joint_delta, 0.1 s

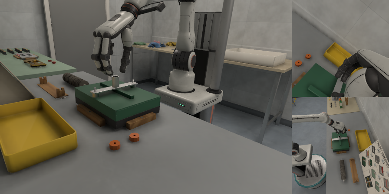R joints -12 -1 105 -19 45 3, 627 126 991, 2 3 -100, 100 4 2, 40, tips 21 36 176, 33 97 178, 8 97 177, -14 58 93, -31 56 83. Torso joints 362. Camera 1016 686 1145, -65 -67 -35, -73 68 4

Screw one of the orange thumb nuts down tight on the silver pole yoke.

R470565441507496487501t500500500i500500500m500500500r500499501l500500500
